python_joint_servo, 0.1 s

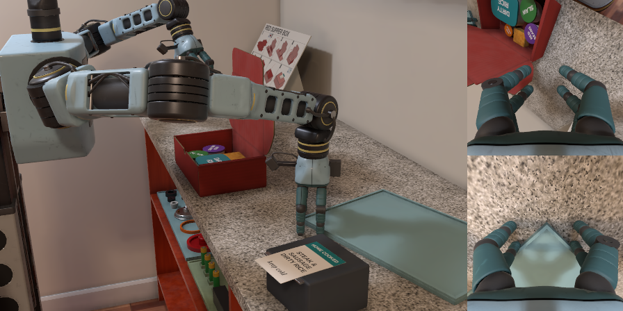R joints 106 54 -121 86 102 -73 -37, 520 -331 894, -1 1 -100, 43 90 0, 84, tips 19 -50 131, 19 50 131, -19 51 131, -19 -51 131. L joints 84 78 -64 122 109 -81 -19, 423 218 1065, 20 -43 -88, -37 80 -47, 40, tips 19 28 131, 19 -28 131, -19 -28 131, -19 28 131. Torso joints 673. Base. Camera 106 -1283 1389, 25 91 -33, 96 -27 -3
right.servo_j([1.853, 0.941, -2.112, 1.497, 1.775, -1.281, -0.652])
right.gripper.move(0.084)
right.move_thumb(0.019, -0.050, 0.131)
right.move_index(0.019, 0.050, 0.131)
right.move_middle(-0.019, 0.051, 0.131)
right.move_ring(-0.019, -0.051, 0.131)
left.servo_j([1.463, 1.353, -1.118, 2.129, 1.896, -1.411, -0.333])
left.gripper.move(0.040)
left.move_thumb(0.019, 0.028, 0.131)
left.move_index(0.019, -0.028, 0.131)
left.move_middle(-0.019, -0.028, 0.131)
left.move_ring(-0.019, 0.028, 0.131)
torso.move(0.673)
base.move(0.000, 0.000, 0.000)

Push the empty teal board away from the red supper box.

right.servo_j([1.810, 0.892, -2.090, 1.328, 1.804, -1.296, -0.772])
right.move_middle(-0.019, 0.048, 0.132)
right.move_ring(-0.019, -0.050, 0.131)
left.servo_j([1.463, 1.352, -1.119, 2.128, 1.896, -1.411, -0.333])
left.move_thumb(0.019, 0.029, 0.131)
left.move_ring(-0.019, 0.029, 0.131)
